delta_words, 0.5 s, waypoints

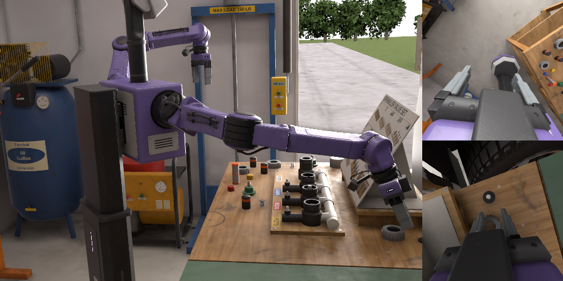R 484 504 1130, 40 91 -12, -30 1 -95, 36. L -51 225 2113, 0 100 0, 54 0 -84, 94. Base. Camera 553, -1 23 97, 100 4 0

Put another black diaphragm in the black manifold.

R right 52 down 11 near 11 tipnear 2 cw 1 tipright 5 L away 1 tipaway 0 B500500500
